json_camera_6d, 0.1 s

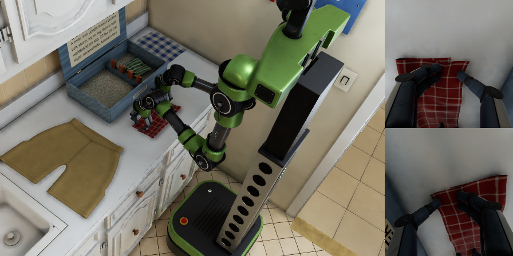R -159 -142 2072, -13 64 76, 78 54 -32, 30, tips 0 -24 145, 12 23 146, -12 23 146. L -247 -17 1953, -13 64 76, -84 -48 26, 31, tips 0 24 145, 12 -23 146, -12 -23 146. Base. Camera 1539, 15 -62 -77
{"right": {"position": [-0.159, -0.142, 2.072], "rotation": [0.614, -0.546, 0.570, 0.778, 0.539, -0.322], "gripper": 0.030, "thumb": [0.000, -0.024, 0.145], "index": [0.012, 0.023, 0.146], "middle": [-0.012, 0.023, 0.146]}, "left": {"position": [-0.247, -0.017, 1.953], "rotation": [-0.530, 0.603, -0.597, -0.837, -0.483, 0.256], "gripper": 0.031, "thumb": [0.000, 0.024, 0.145], "index": [0.012, -0.023, 0.146], "middle": [-0.012, -0.023, 0.146]}, "base": [0.000, 0.000, 0.000]}

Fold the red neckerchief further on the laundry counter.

{"right": {"position": [-0.160, -0.140, 2.074], "rotation": [0.614, -0.546, 0.570, 0.779, 0.535, -0.326], "gripper": 0.019, "thumb": [0.000, -0.018, 0.143], "index": [0.012, 0.018, 0.145], "middle": [-0.012, 0.017, 0.145]}, "left": {"position": [-0.246, -0.014, 1.956], "rotation": [-0.531, 0.603, -0.596, -0.838, -0.477, 0.263], "gripper": 0.019, "thumb": [0.000, 0.017, 0.143], "index": [0.012, -0.018, 0.145], "middle": [-0.012, -0.019, 0.145]}, "base": [0.000, 0.000, 0.000]}
